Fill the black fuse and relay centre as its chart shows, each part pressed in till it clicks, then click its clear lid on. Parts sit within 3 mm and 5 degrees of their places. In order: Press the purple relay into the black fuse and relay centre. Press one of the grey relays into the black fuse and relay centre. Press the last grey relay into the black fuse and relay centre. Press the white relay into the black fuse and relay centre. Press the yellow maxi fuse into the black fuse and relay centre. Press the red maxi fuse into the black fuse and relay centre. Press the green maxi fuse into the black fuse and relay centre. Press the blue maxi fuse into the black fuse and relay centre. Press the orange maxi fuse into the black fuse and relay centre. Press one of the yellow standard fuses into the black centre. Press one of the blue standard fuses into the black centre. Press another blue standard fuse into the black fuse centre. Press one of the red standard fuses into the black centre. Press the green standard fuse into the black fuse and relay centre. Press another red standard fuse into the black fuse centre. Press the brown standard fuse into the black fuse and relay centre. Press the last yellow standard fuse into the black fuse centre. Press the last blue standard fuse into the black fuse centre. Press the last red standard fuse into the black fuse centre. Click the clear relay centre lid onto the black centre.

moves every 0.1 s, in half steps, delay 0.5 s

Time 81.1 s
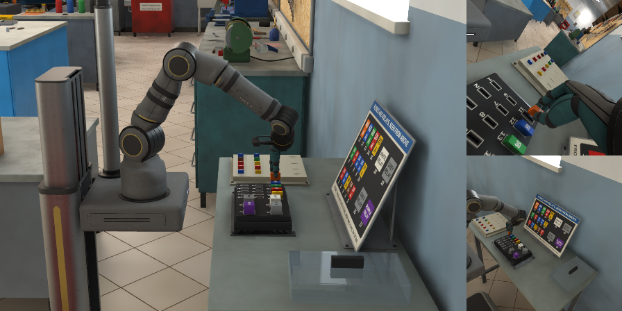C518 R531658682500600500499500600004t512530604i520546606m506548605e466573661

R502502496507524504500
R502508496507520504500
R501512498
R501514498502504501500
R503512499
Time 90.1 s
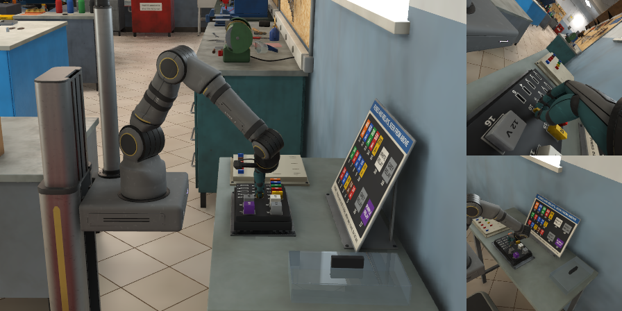C518 R519665658498600506502494600000t512534604i520546605m506546605e464574653

R502484501t500498500i500503500m500503500
R499472511t500497500i500503500m500503500
R496464527t500496500i500501500
R487470558498498499500i500501500m500501500
R480482589t501497500i500502500m500501500
R475492613t501497500i500503500m500502500
R475498622498500499500
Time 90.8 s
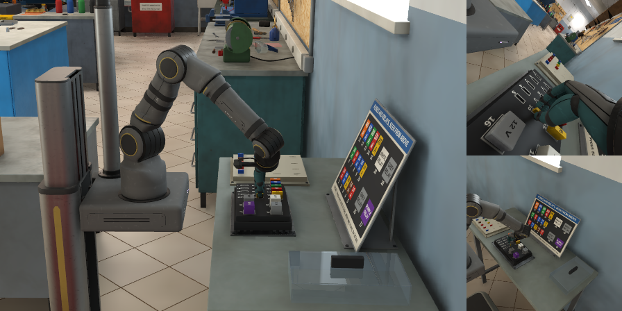C518 R519664658498600506502494600006t512531605i520549605m505549605e463573654

R473500625
R473500625497500501500
R473498625498498499500
R473500625498498499500
R473504625498498499500
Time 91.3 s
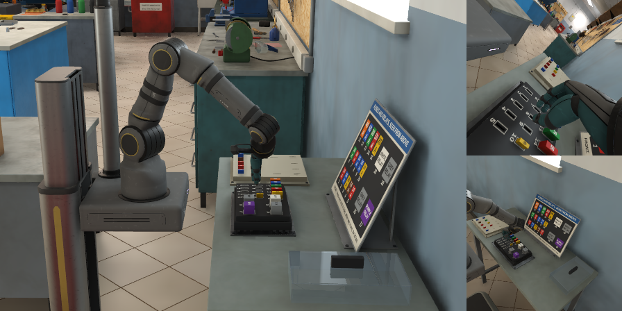C518 R516658672499600505501495600013t512527605i520552605m505552605e457569660

R473510621498500499500
R479526601
R483542579498500499500
R491550545
R496546521
